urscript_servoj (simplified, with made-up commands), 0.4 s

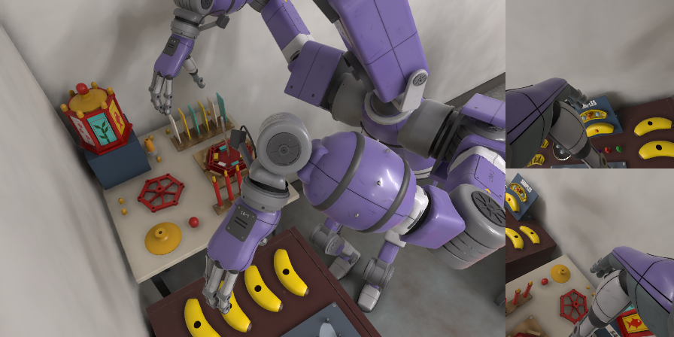R joints 78 128 -16 115 123 -69 11, 360 -400 1113, 0 0 -100, 100 0 0, 96, tips 15 -12 123, 21 106 124, 4 106 125, -13 107 122. L joints 143 12 -70 74 -112 100 -123, 608 -8 1112, 0 0 -100, -100 0 0, 96, tips 15 12 123, 21 -106 124, 4 -106 125, -13 -107 122. Torso joints 294. Base. Camera 764 210 1632, -47 -47 -75, -64 76 -8
right: servoj([1.3672, 2.2282, -0.2746, 2.0101, 2.1413, -1.2126, 0.2006])
right: rq_move(0)
right: set_thumb([0.015, -0.012, 0.123])
right: set_index([0.021, 0.106, 0.124])
right: set_middle([0.004, 0.106, 0.125])
right: set_ring([-0.013, 0.107, 0.122])
left: servoj([2.5007, 0.2118, -1.2131, 1.2888, -1.9582, 1.7442, -2.1540])
left: rq_move(0)
left: set_thumb([0.015, 0.012, 0.123])
left: set_index([0.021, -0.106, 0.124])
left: set_middle([0.004, -0.106, 0.125])
left: set_ring([-0.013, -0.107, 0.122])
set_torso([0.294])
set_base([0.000, 0.000, 0.0000])

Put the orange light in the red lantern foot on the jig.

right: servoj([1.3734, 2.2280, -0.2791, 2.0115, 2.1409, -1.2114, 0.1998])
left: servoj([2.5017, 0.2106, -1.2136, 1.2894, -1.9585, 1.7456, -2.1532])
set_base([0.012, -0.008, 0.0354])
